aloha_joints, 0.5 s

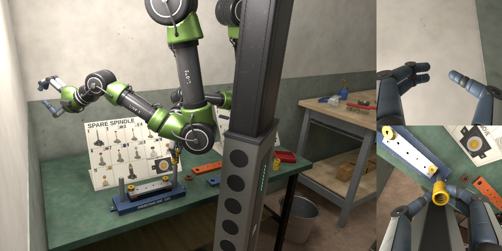R joints -57 -25 126 29 -74 131, 182 28 978, 0 -2 -100, 26 -97 2, 23, tips 0 -19 145, 12 21 146, -12 20 146. L joints 18 -20 139 1 -66 -1, 511 356 1235, 96 29 4, 4 2 -100, 32, tips 0 25 129, 12 -24 131, -12 -24 131. Torso joints 790. Base. Camera -348 861 1489, 46 -81 -37, -86 -51 4
[0.311, -0.353, 2.420, 0.009, -1.153, -0.015, 0.25, 0.000, 0.025, 0.129, 0.012, -0.024, 0.131, -0.012, -0.024, 0.131, -1.000, -0.436, 2.193, 0.505, -1.295, 2.286, 0.18, 0.000, -0.019, 0.145, 0.012, 0.021, 0.146, -0.012, 0.020, 0.146, 0.790, 0.000, 0.000, 0.000]

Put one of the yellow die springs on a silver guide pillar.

[0.311, -0.354, 2.420, 0.010, -1.152, -0.015, 0.25, 0.000, 0.025, 0.129, 0.012, -0.024, 0.130, -0.012, -0.024, 0.131, -1.008, -0.438, 2.160, 0.499, -1.260, 2.274, 0.06, 0.000, -0.010, 0.141, 0.012, 0.013, 0.144, -0.012, 0.012, 0.144, 0.790, 0.000, 0.000, 0.000]
